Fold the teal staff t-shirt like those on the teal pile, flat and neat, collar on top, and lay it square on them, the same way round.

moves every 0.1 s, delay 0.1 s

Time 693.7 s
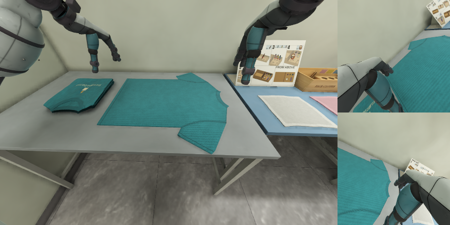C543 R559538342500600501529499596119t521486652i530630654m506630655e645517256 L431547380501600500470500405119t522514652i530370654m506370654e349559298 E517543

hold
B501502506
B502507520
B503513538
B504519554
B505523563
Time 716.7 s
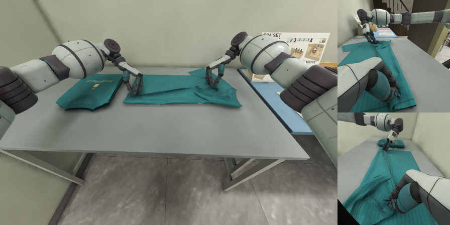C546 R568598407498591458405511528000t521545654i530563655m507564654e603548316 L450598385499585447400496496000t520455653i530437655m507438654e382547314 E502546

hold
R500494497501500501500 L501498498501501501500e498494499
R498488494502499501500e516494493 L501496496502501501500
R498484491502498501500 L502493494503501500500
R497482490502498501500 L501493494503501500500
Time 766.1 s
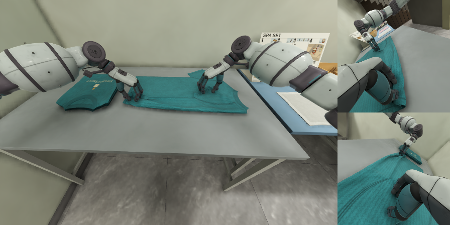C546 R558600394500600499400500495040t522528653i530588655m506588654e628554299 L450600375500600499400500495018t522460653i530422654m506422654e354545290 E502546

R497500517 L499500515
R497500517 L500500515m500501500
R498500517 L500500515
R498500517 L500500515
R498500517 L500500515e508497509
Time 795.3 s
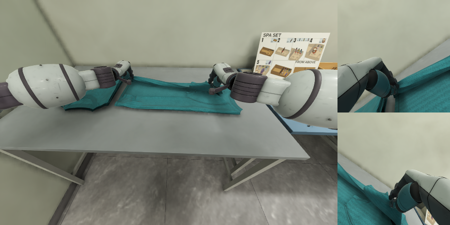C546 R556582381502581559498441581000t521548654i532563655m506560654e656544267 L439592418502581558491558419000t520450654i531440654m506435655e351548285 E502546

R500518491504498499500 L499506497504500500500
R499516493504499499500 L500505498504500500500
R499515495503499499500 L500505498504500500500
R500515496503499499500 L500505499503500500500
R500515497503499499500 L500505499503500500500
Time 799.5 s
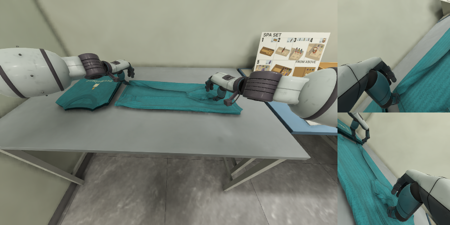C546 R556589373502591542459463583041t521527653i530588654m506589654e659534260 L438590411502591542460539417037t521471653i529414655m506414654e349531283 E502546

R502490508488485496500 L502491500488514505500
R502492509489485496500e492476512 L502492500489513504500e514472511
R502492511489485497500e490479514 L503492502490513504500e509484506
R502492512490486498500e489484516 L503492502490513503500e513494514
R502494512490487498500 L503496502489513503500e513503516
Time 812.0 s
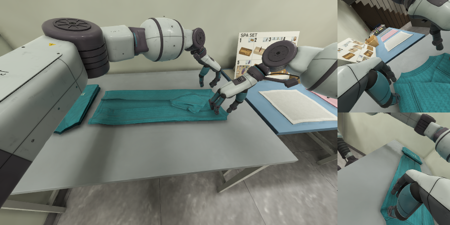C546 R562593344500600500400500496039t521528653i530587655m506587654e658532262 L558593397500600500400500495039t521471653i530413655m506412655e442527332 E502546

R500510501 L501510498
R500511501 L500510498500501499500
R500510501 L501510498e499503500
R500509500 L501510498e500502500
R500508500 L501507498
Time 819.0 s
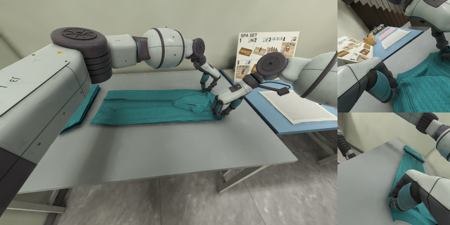C546 R563601344501600500400500495000t521551653i530569655m506566654e658535263 L560601395500600500400500496001t521458654i530438655m506436655e443531332 E502546

R505497501 L506497501
R506497500 L506496500
R507496500 L507496500
R508496500 L507496501
R510496500 L509496501
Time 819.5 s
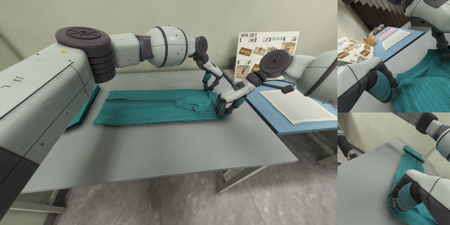C546 R566599344501600500400501495000t521551653i530569655m506566654e659535261 L563599396500600500400500496001t521458654i530438655m506436655e447530332 E502546

R511497500 L511496501
R513497500 L514497501
R514497501 L515497501
R515497501 L515497501e516497499
R515496501 L515497501
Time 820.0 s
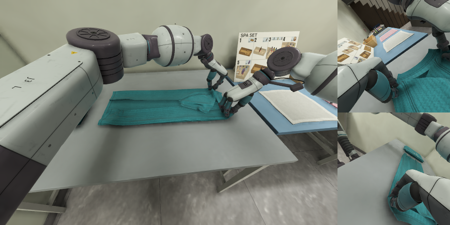C546 R572597344500600499400500495000t521551653i530569655m506566654e660535258 L570597396500600500400500496001t521458654i530438655m506436655e454530332 E502546

R514495500 L513495501
R510493500 L510493501
R505492500e502495496 L505491501
R501489500e501493498 L501490500500499499500
R497487500 L497487499500499498500
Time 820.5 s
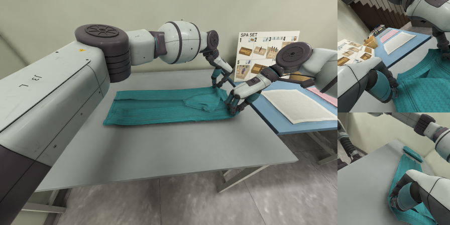C546 R577593344500600500400500495000t521551653i530569655m506566654e661534255 L574594396500600500400500496001t521458654i530438655m506436655e458529331 E502546

R493485500500500499500 L493484500501500497500
R489484500500500498500 L489483500501500497500e482491500
R486482500500500498500 L486482499500500497500e480490500
R484480499500500498500 L483480499500500497500e479491501
R482481498500500498500i499486495 L482481498500500497500e476492500
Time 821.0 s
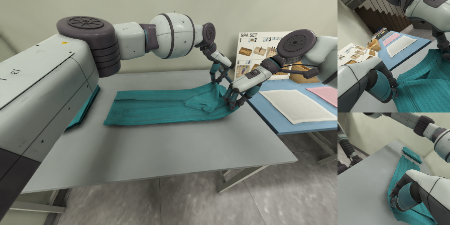C546 R571585344503600500400503495000t521551653i530569655m506565654e660530259 L569585396505600501400505495001t521458654i530438655m506435655e449524332 E502546

R480482499500500497500 L481482499500500497500e475493499
R479483499500500497500 L479483499500500497500e474496499
R479485499 L478485499500500496500e473497499
R478488499500500498500 L478487499500500496500e473497498
R478489499501500498500 L478489499500500497500e475499498
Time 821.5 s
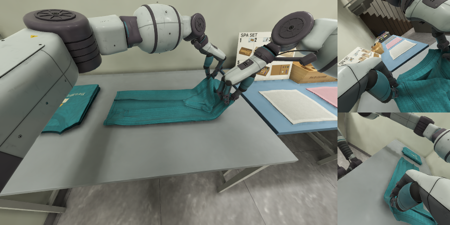C546 R561576344508600500400508495000t521551653i529569655m506565654e656525265 L558576395511599502401511495001t521458654i530438655m506435655e435521331 E502546

R478491499501500497500 L478491499500501497500e475501497
R479493499 L478494499500501497500e476502497
R479494499500500498500 L479494499500500496500
R480494499500500498500 L480494499
R481495499500500498500 L481495499500500497500
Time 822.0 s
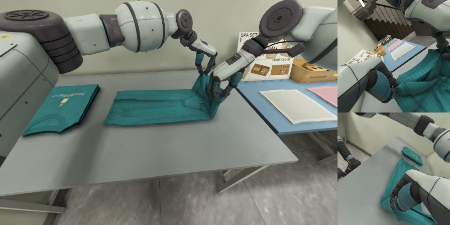C546 R551573343512599501401512495000t521551653i529569655m506565654e653522270 L549573395516599502401516496001t521458654i530438655m506435655e424522329 E502546

R482496499500500498500 L481495499500500497500
R483497499 L482497499500500497500e481503496
R489498500 L489498500
R496499500 L496499500
hold
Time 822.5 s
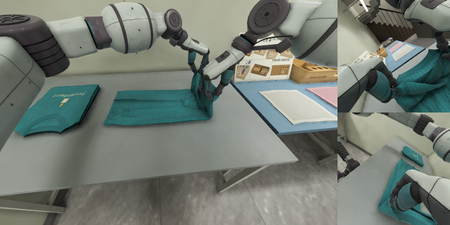C546 R544571343514599501401514495000t521551653i529569655m506565654e649520277 L541571395520598502402520496001t521458654i530438655m506435655e415524327 E502546

R501500500
hold
hold
L499500500
R499500500
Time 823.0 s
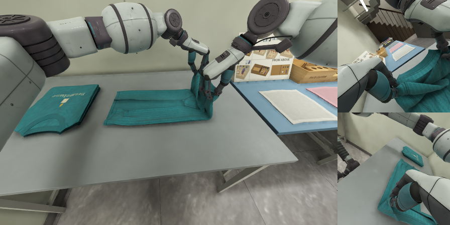C546 R544571343514599501401514495000t521551653i529569655m506565654e648520276 L541571395520598502402520496001t521458654i530438655m506435655e414524327 E502546

hold
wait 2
R495496499500501499500 L495497500500500499500
R490493499501501498500 L489493499500500498500
R486491499 L485491499500500497500
R485490500500500498500 L485491499500500497500
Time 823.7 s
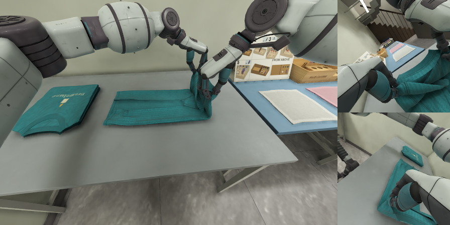C546 R540569343515599502401515496000t521551653i529569655m506565654e646518279 L538569394522597502403522496001t521458654i530438655m506435655e410524326 E502546

R485490500500500498500e490489510 L485491499500500497500
R483490500e489486511 L484490500500501497500e483499494
R481489499500500498500e488487511 L481489500500500497500
R478487499500500498500 L479488499500500497500
R476488499501500498500 L475489498500500497500
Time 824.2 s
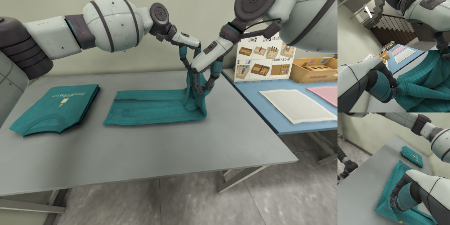C546 R532563342518598501402518496000t521551653i529569655m506565654e641513283 L530563394527596503404527496001t521458654i530438655m506435655e404524324 E502546

R473488499501500497500 L472489499500500496500
R469489499500500497500e476484519 L469488499500500495500e474504488
R464489499500500497500e472482521 L465489498500500495500
R460491499500500497500e469482522 L461490498501500495500
R458493498501500496500e465485524 L457495497500500495500
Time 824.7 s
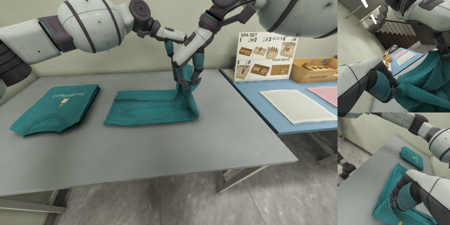C546 R515557342524597502403524496000t521551653i529569655m506565654e627504295 L513557393535594504406535496001t521458654i530438655m506435655e387527317 E502546

R454495498501500496500e462484524 L454496498500500495500
R451500498501500497500e458484524 L451500498500501494500
R449504498500500497500e455486524 L450504497500501494500
R449508498500500496500e453488523 L449509498500500494500
R448512498501500496500e451493523 L449513498500500494500
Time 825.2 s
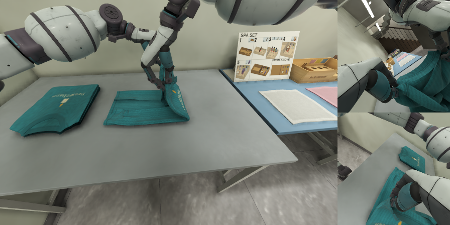C546 R490558341531595502405531496000t521551653i529569655m506565654e605497308 L488558392545589504411545497001t521457654i530438655m506435655e370536306 E502546

R449515498501500496500e450495521 L449516498500500494500
R450519498501500496500e450497519 L450519497500500494500
R451522498501500496500e448498517 L452522497501500494500e479531477
R453524498501500496500e449501515 L454524498501500495500
R457525498501500496500e451504513 L457526498500500495500e487531482
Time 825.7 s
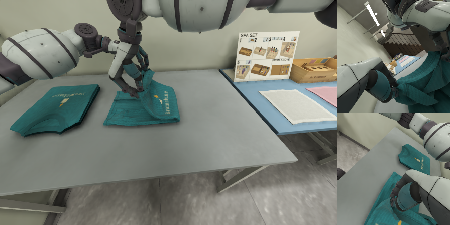C546 R465568340538592503408538497000t521551653i529569655m506565654e578495317 L463568391554584506416554497000t521457654i530438655m506435655e358549294 E502546

R462525499501500496500e456506510 L462524499500500495500e491529485
R467524499501500497500e461507508 L468526499500501496500e494530485
R472523499501499498500e466507506 L473524499500500497500e497526489
R477522499501499498500 L477523498500500497500e497520490
R481520499501500498500 L480521499500500497500
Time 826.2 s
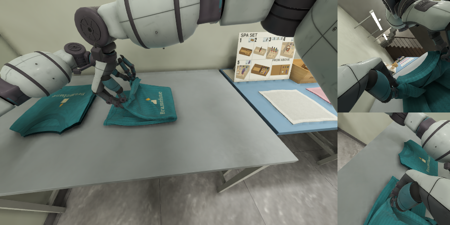C546 R448580339544590504410544496000t521551653i529569655m506565654e557499322 L447580390560580506420560497000t521457654i530438655m506435655e355563286 E502546

R484519499 L483519499e499514494
R486517500500500499500 L487517500500500498500e501517495
R488515500 L489517500e501515496
R490514500501500499500 L490515500500500499500
R491513499501500499500 L491513499500500499500
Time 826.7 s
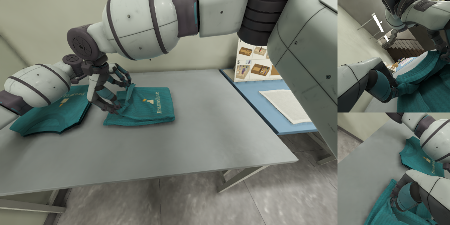C546 R441588339546589504411546497000t521551653i529569655m506565654e548503323 L440589390563578506422563497000t521457654i530438655m506435655e354569283 E502546

R492512499 L492512499
R492511499 L493511499500500499500
R495507500 L495507500e502507498
hold
hold
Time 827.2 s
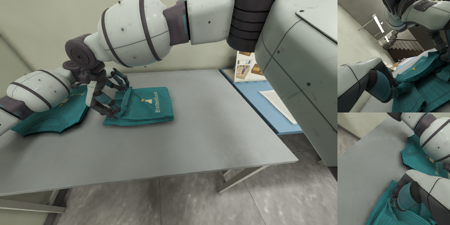C546 R438593338547588504412547497000t521551653i529569655m506565654e545506324 L437594390564577506423564497000t521457654i530438655m506435655e355572282 E502546

hold
hold
hold
R500500500500500499500
hold
hold
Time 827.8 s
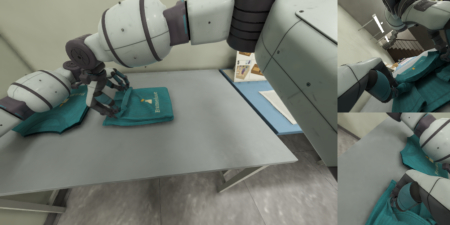C546 R438593338547588504412547497000t521551653i529569655m506565654e544506324 L437594390564577506423564497000t521457654i530438655m506435655e355573283 E502546

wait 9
R498500500 L498500500
R495501500e497508502 L495501500
R493501499e498513503 L493501500501500500500
R492502498e497514503 L492501500
R492500498e495513503 L492500499
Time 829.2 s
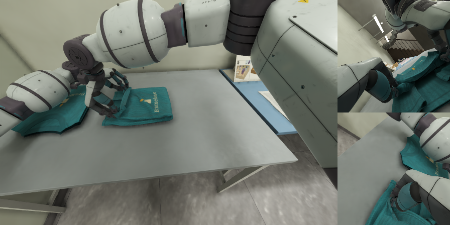C546 R437593338547588504412547497000t521551653i529569655m506565654e543508324 L436594390564577506423564498000t521457654i530438655m506435655e354573282 E502546

R492501498e494513502 L492500499
R493500499e494511502 L493500499
R495502499e496511502 L494503499
R497500500e500507501
Re500505501
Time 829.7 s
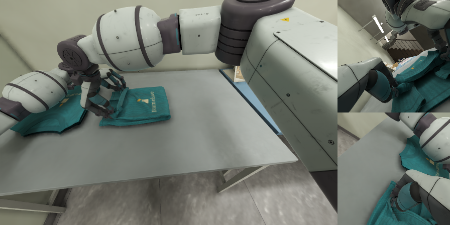C546 R433593338547588504412547497000t521551653i529569655m506565654e541515326 L432594389564577506423564498000t521457654i530438655m506435655e354572281 E502546

hold
hold
L499498501
hold
hold
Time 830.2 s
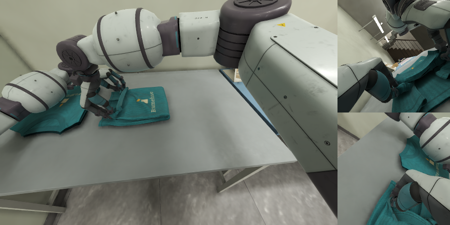C546 R433593338547588504412547497000t521551653i529569655m506565654e541516326 L432594390564577506423564498000t521457654i530438655m506435655e354572281 E502546

R499500499500499500500t502518494i500487495m501496498 Lt502480494i499514495
Rt501506497i500496497m500503499e500510502 L500499500t501490496i500502498m500498498
Rt501489499i501509499m500514500 Lt500504499i500486501m500486500
R500501500t500479500i500516499m500518500e503514502 L499499500500500501500t500513500i500478500m500480500
R499498500500500501500t500477501i500517500m500517501e503514502 Lt500516500i500479500m500483500
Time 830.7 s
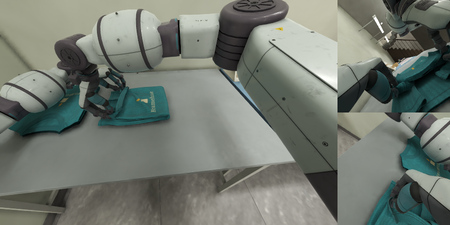C546 R433593337547588505412547496015t522542652i530577654m506578654e542519326 L431593389564577506423564498017t522461653i530425655m506422654e353572281 E502546

R499500499t500487501i500509501m500509501e502514502 L499498499500500502500t500510500i500487499m500491500
R499501499500500501500m500503500e502513502 L499501499t500503500i500496499
R497498501500500501500e503511501 L497497501500500502500
R497498500500500502500e503509501 L497498500499500503500
R497497500500500503500 L497496499499500504500
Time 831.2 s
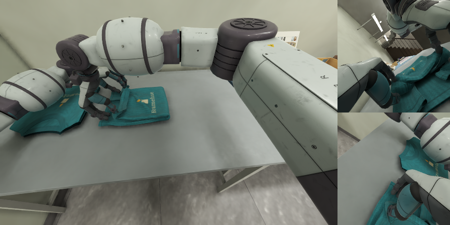C546 R432593337545589504411545496037t521529653i530587655m506586654e542525327 L430593389561579506421562498037t522471653i530414654m506414654e353571281 E502546

R496496499500500504500 L497496499499500505500
R495495499500500504500 L495495500499499506500
R494495499500501505500 L495494500499499507500
R494493499500502507500 L494492499499499508500
R495491499500502508500 L495490499498499510500
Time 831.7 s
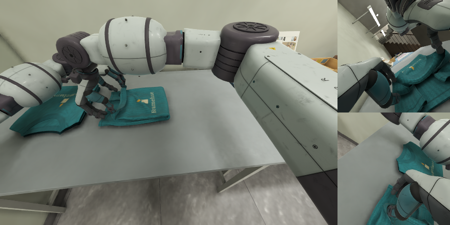C546 R429591337538592504408538497037t521529653i530586655m506586654e544527327 L428591389553585505415553496037t522470653i530414654m506414654e352567281 E502546

R497490500500503508500 L496488499498498511500
R498489500500504509500 L498487499498498512500
R498488500500504509500 L498488499498497512500e497480503
R501487501500505509500 L500486500498497512500
R503488502500505509500 L502487499497496512500
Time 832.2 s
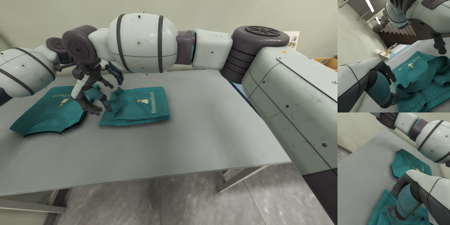C546 R427584337523597502403523504037t521529653i530586655m506586654e553529328 L425585389533594503406533490037t522470653i530414654m506414654e350557283 E502546

R506489503501506509500 L504488498497496511500
R508489503500506508500 L507488498498495511500
R510490504500506507500 L508489499498495510500
R511491504500506507500e522500498 L510489499498495510500
R512491504500506506500e524497497 L511491499499496509500
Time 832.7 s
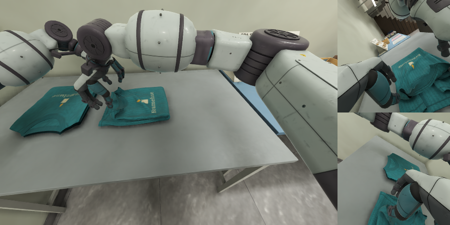C546 R430579339510599501401510513037t521529653i530586655m506586654e562530327 L427579388516599501403516482037t522470653i530414654m506414654e351551284 E502546

R513491505500506506500 L512491498499495509500
R513491504499506506500 L512491498499495508500
R512493504499506505500 L511492498499496508500
R508496503500504503500 L507495499
L502498500500499502500
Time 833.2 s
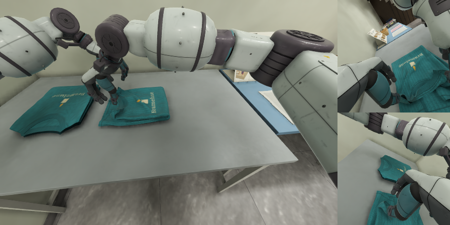C546 R436575341500600500403500524037t521529653i530586655m506586654e575530326 L433575387500600500403500474037t522470653i530414654m506414654e353545288 E502546

hold
R499500500
hold
hold
hold
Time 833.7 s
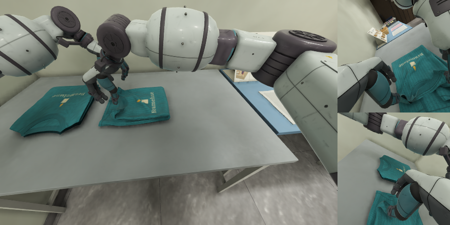C546 R436575341500600500403500524037t521529653i530586655m506586654e575530325 L433575387500600500404500474037t522470653i530414654m506414654e353545288 E502546

R506501501 L505501500
R513502501 L511502500500499500500e502498503
R522503502499501500500 L517503500e503498504
R526504502499502500500 L520504500500499500500e505500506
R530507503500502500500 L523507499500498500500e506501507
